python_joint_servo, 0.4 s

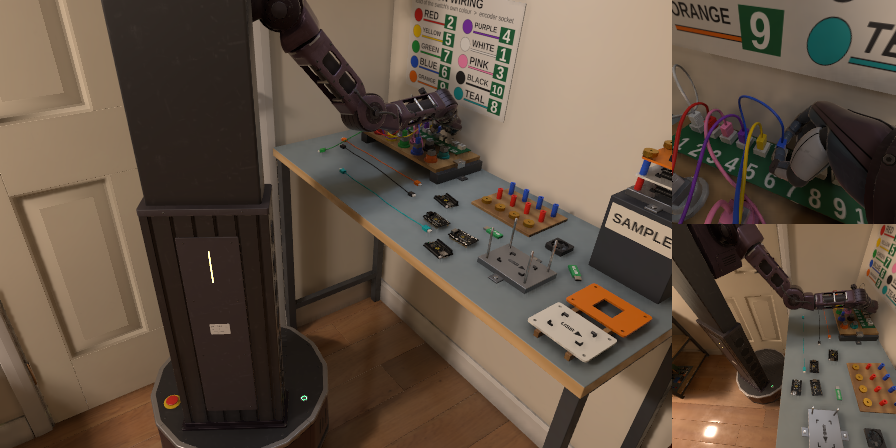R joints 6 32 52 61 47 -49 2, 392 -605 868, 50 25 -83, 49 -87 4, 4, tips 15 27 90, 15 48 91, 5 38 53, -9 37 46, -18 35 43. Torso joints 767. Base. Camera -1058 -228 1446, 85 -4 -53, -4 -100 1
arm.servo_j([0.102, 0.559, 0.906, 1.059, 0.817, -0.863, 0.037])
arm.gripper.move(0.004)
arm.move_thumb(0.015, 0.027, 0.090)
arm.move_index(0.015, 0.048, 0.091)
arm.move_middle(0.005, 0.038, 0.053)
arm.move_ring(-0.009, 0.037, 0.046)
arm.move_little(-0.018, 0.035, 0.043)
torso.move(0.767)
base.move(0.000, 0.000, 0.000)

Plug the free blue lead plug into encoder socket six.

arm.servo_j([0.111, 0.594, 0.841, 1.032, 0.782, -0.887, -0.005])
arm.gripper.move(0.000)
arm.move_thumb(0.018, 0.053, 0.073)
arm.move_index(0.020, 0.025, 0.073)
arm.move_little(-0.019, 0.035, 0.043)
